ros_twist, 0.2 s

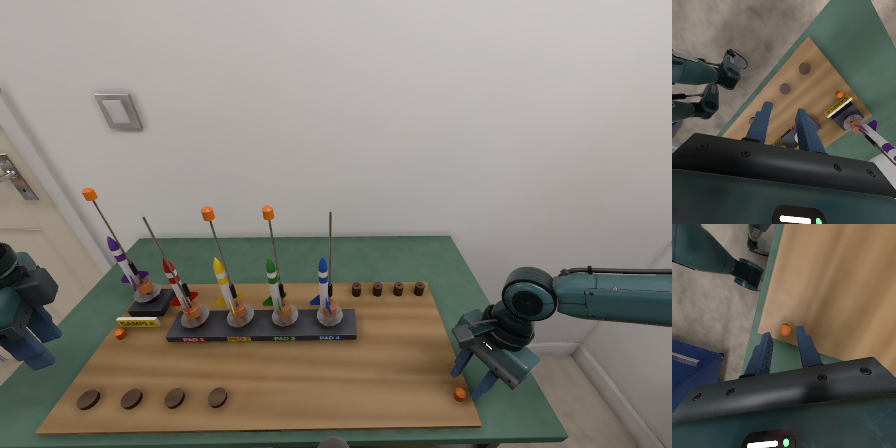R 351 -237 70, -13 21 -97, 86 51 0, 33. L 328 394 229, -2 3 -100, 86 51 0, 34. Base. Head 0 35. Camera 117 -1 576, 82 -1 -57, -1 -100 0

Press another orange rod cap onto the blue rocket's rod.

right_twist: {linear: {x: 0.000, y: 0.000, z: -0.067}, angular: {x: 0.00, y: 0.00, z: 0.00}}
right_gripper: {position: 0.033}
left_twist: {linear: {x: 0.000, y: 0.000, z: 0.000}, angular: {x: 0.00, y: 0.00, z: 0.00}}
left_gripper: {position: 0.034}
cmd_vel: {linear: {x: 0.000, y: 0.000}, angular: {z: 0.00}}
head: {pan: 0.00, tilt: 0.00}
